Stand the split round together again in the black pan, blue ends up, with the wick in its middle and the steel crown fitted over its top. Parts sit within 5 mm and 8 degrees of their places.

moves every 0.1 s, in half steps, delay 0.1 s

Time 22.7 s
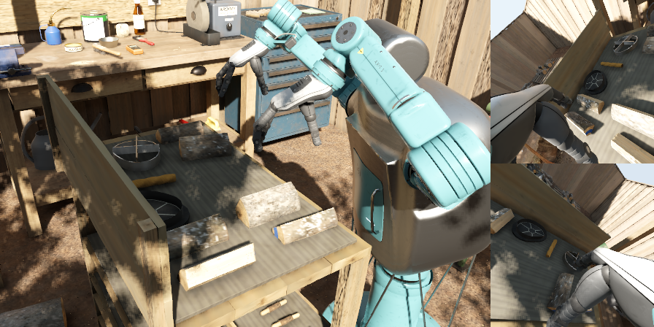C528 R501596535500600500401500485096t515488623i521606624m504606625e536573607 L525591448500600500599500515096t515512623i521394624m504394625e575570388

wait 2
R500502500 L500502500
Re502494503 Le503494498
Re505488504 Le507488495
R500500500e506484505 L500500500e509484496
Re506484505 Le509484496
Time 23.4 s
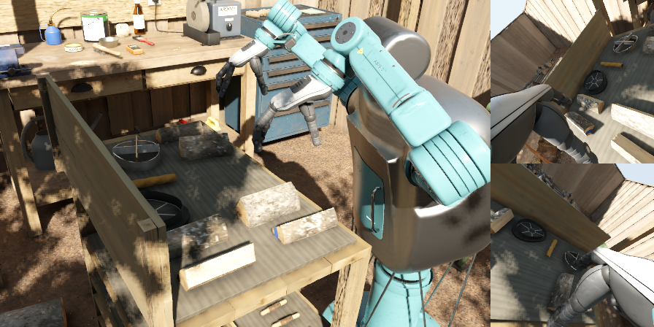C528 R501596535500600500401500485096t515488623i521606624m504606625e536572608 L525591448500600500599500515096t515512623i521394624m504394625e576569388

R497504500e507480507 Le509480496
Re509476506 L500502500e509478496
Re509476506 Le509476496
Re509476506 Le509476496
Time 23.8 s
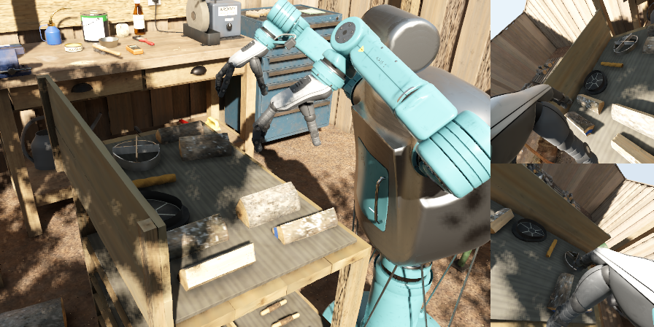C528 R501597535500600500401500485096t515488623i521606624m504606625e538568609 L525591448500600500599500515096t515512623i521394624m504394625e578565387

Re509476506 Le509474496
Re508474504 Le509472496
Re508472504 Le510470498
Re508470504 Le510470498
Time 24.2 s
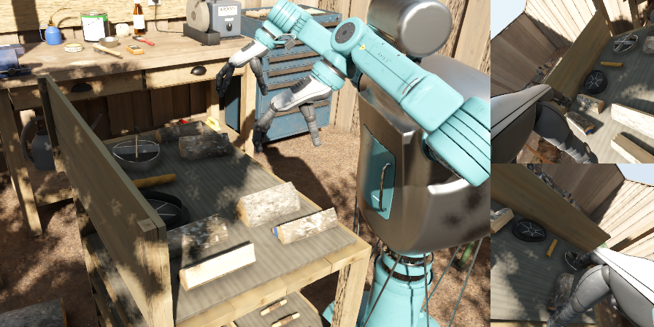C528 R501597535500600500401500485096t515488623i521606624m504606625e540563610 L525591448500600500599500515096t515512623i521394624m504394625e580559386

R500500500e510470503 Le509470499
Re507472503 L500500500e509472499
Re507476503 Le506476498
Re506480501 Le504478499
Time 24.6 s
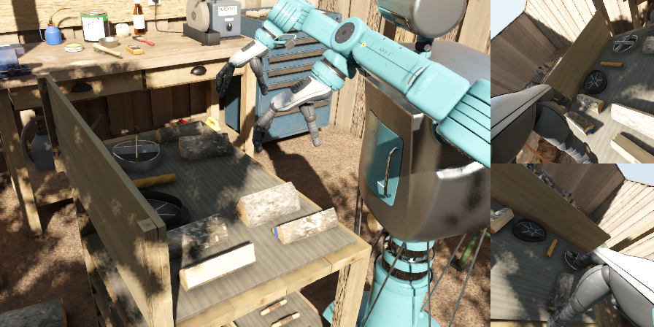C528 R501597535500600500401500485096t515488623i521606624m504606625e542556611 L525592448500600500599500515096t515512623i521394624m504394625e582553386

Re504482502 Le504482499
R500498500e504484502 L500498500e504484499
Re503488500 Le503488500
hold
